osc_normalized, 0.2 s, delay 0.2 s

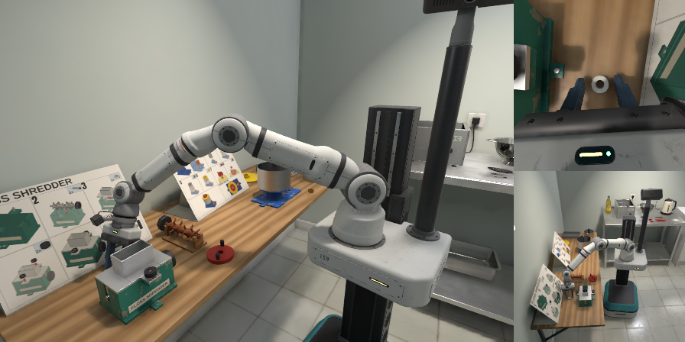R 591 -506 23, 39 12 -91, 33 -94 2, 45. Base. Camera 801 279 542, -69 -65 -31, -68 73 -2

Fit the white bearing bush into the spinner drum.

[-0.003, -0.002, -0.003, 0.000, 0.000, 0.000, 0.60, 0.000, 0.000, 0.000]
